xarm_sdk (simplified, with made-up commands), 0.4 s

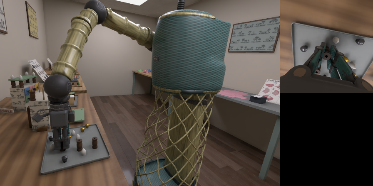R 746 216 40, 0 -1 -100, -10 -99 1, 16. Base. Camera 719 800 394, -45 -86 -25, -89 45 6
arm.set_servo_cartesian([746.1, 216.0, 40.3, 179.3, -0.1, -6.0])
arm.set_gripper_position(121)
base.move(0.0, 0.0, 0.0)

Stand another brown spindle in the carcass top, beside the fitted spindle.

arm.set_servo_cartesian([749.7, 203.6, 94.7, 179.2, 0.1, -6.0])
arm.set_gripper_position(3)
